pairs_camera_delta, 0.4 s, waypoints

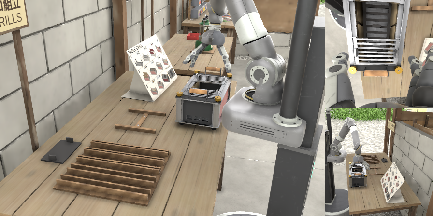R 236 -209 1698, -9 96 26, -94 -17 30, 152, tips 0 -92 176, 30 121 161, 0 91 178, -30 122 159. Base. Camera 724, 1 -91 -41

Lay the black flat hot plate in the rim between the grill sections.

position x=-76 y=-7 z=-59 rotation rx=-0.2 ry=+8.1 rz=+3.9 thumb thumb_x=+0 thumb_y=+0 thumb_z=+0 index index_x=+0 index_y=+4 index_z=-3 middle middle_x=+0 middle_y=-1 middle_z=+0 ring ring_x=+0 ring_y=+3 ring_z=-2 | base forward=+0 left=+0 turn_left=+0.0
